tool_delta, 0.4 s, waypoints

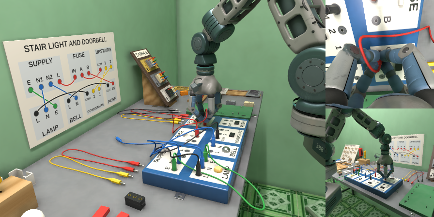R 137 326 810, 0 100 -1, -27 1 96, 4, tips 0 -11 154, 11 0 154, 0 12 154, -12 0 154. Base. Camera 396, -2 33 94, 100 5 0

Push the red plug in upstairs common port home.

R501500511500500500497t500526481i462500466m500461466r539500466 B500500500
